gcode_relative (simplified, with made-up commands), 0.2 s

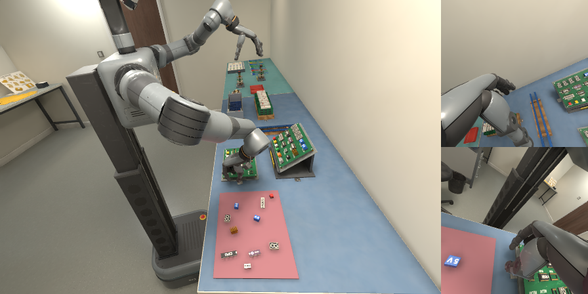R 342 -258 921, 0 0 -100, -74 67 0, 13, tips 17 26 124, 25 67 125, 6 44 75, -13 41 66. L 551 95 1323, 0 0 -100, -100 0 0, 96, tips 17 13 122, 29 -106 123, 6 -107 125, -18 -107 121. Base. Camera 221 -877 1509, 11 82 -56, 97 -22 -12

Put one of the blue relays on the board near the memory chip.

T1 G91 G1 X-10.6 Y-51.5 Z-4.5 A0.4 B-0.1 C-1.0 S12.7
